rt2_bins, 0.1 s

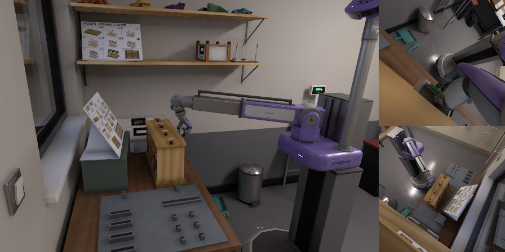R 653 -356 205, 36 13 -92, -93 -3 -37, 9, tips 14 34 122, 23 58 122, 6 58 123, -8 29 65, -17 31 57. Base. Camera 1027 1070 757, -27 -91 -31, -96 28 3

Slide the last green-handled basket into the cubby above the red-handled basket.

0 128 128 128 128 128 128 210 128 128 128 128 128 128 128 128 128 128 129 130 128 128 130 128 128 128
